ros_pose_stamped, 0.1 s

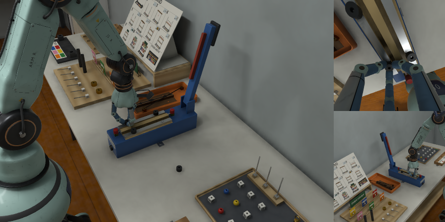R 332 90 100, 0 0 -100, -85 -53 0, 13, tips 0 -15 146, 13 7 145, -12 7 146. Base. Camera 13 -769 863, 39 68 -62, 87 -49 0
pose: {position: {x: 0.3315, y: 0.0905, z: 0.1001}, orientation: {x: -0.875, y: 0.484, z: 0.002, w: 0.001}}
gripper: {position: 0.0129}
thumb: {thumb_x: 0.0000, thumb_y: -0.0150, thumb_z: 0.1458}
index: {index_x: 0.0127, index_y: 0.0073, index_z: 0.1453}
middle: {middle_x: -0.0118, middle_y: 0.0069, middle_z: 0.1456}
base: {forward: 0.0000, left: 0.0000, turn_left: 0.000}

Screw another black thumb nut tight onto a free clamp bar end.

pose: {position: {x: 0.3326, y: 0.0893, z: 0.0991}, orientation: {x: -0.862, y: 0.507, z: 0.002, w: 0.001}}
gripper: {position: 0.0001}
thumb: {thumb_x: 0.0000, thumb_y: -0.0160, thumb_z: 0.1458}
index: {index_x: 0.0137, index_y: 0.0073, index_z: 0.1452}
middle: {middle_x: -0.0128, middle_y: 0.0069, middle_z: 0.1456}
base: {forward: 0.0000, left: -0.0001, turn_left: 0.000}
